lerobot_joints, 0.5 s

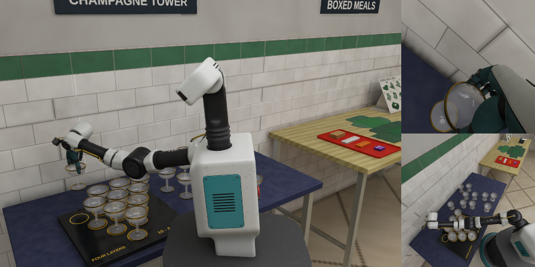R joints 71 19 39 -11 -73 32, 690 -493 171, 0 0 -100, 69 -72 0, 79, tips 14 1 125, 21 94 126, 4 95 125, -13 90 122, -28 92 108. Torso joints 261. Base. Camera 5 855 825, 8 -94 -33, -100 -9 0
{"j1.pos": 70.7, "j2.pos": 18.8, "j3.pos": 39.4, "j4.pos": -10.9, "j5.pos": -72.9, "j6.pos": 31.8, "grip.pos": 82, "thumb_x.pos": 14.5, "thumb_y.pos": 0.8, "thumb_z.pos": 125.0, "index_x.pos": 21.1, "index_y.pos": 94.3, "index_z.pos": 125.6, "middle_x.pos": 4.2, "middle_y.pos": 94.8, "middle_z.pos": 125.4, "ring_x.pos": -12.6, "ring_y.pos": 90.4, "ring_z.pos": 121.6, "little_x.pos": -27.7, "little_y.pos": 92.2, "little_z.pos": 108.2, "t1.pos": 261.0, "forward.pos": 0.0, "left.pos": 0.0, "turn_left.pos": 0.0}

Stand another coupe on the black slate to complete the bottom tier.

{"j1.pos": 70.2, "j2.pos": 18.4, "j3.pos": 40.9, "j4.pos": -11.4, "j5.pos": -73.8, "j6.pos": 31.9, "grip.pos": 66, "thumb_x.pos": 14.4, "thumb_y.pos": 29.7, "thumb_z.pos": 124.0, "index_x.pos": 20.1, "index_y.pos": 78.1, "index_z.pos": 126.5, "middle_x.pos": 4.4, "middle_y.pos": 86.2, "middle_z.pos": 125.3, "ring_x.pos": -12.5, "ring_y.pos": 86.8, "ring_z.pos": 121.7, "little_x.pos": -27.7, "little_y.pos": 92.3, "little_z.pos": 108.3, "t1.pos": 261.0, "forward.pos": -0.2, "left.pos": 31.8, "turn_left.pos": -0.1}
